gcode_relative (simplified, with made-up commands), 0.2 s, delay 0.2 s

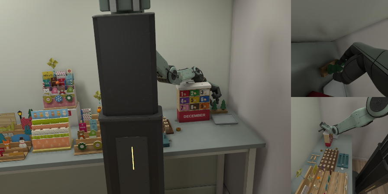R 618 -512 78, -34 -25 -90, 59 -81 0, 18, tips 20 30 149, 20 82 150, 8 52 90, -13 48 80. Base. Camera -1219 -98 781, 94 3 -33, 1 -100 -5

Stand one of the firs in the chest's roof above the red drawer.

G91 G1 X0.2 Y-0.2 Z-0.6 A0.0 B0.0 C0.0 S9.4
M100 (thumb) 0.0 3.0 0.0
M100 (index) 0.0 -4.0 0.0
